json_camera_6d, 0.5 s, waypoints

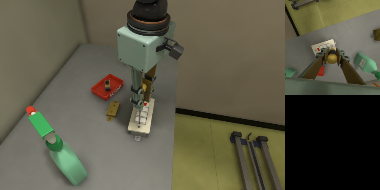R -1 13 535, -5 67 74, -57 59 -57, 31. Base. Camera 631, 5 -67 -74
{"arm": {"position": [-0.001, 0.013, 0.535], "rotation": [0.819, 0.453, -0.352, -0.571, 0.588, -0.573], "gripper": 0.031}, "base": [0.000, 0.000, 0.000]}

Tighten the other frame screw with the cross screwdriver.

{"arm": {"position": [0.001, 0.005, 0.532], "rotation": [0.983, -0.094, 0.160, 0.177, 0.734, -0.656], "gripper": 0.000}, "base": [0.000, -0.001, 0.000]}
